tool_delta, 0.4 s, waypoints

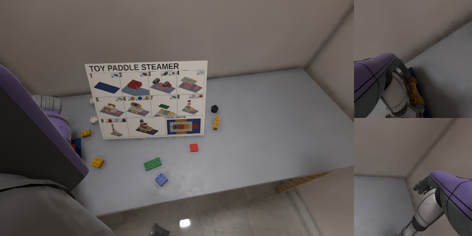R 381 16 204, 0 100 0, 50 0 87, 96, tips 15 -12 123, 21 106 124, 4 106 125, -13 107 122. L -509 594 282, 3 99 -10, 94 1 34, 39, tips 16 -9 118, 16 -82 114, 6 -45 63, -10 -43 56. Base. Head 30 55. Camera 614, 0 82 57, 100 0 0

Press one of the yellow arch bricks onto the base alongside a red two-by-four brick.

R501500500t500500500 L485506501500499503485t501483499i502515498r500500500 B500500500
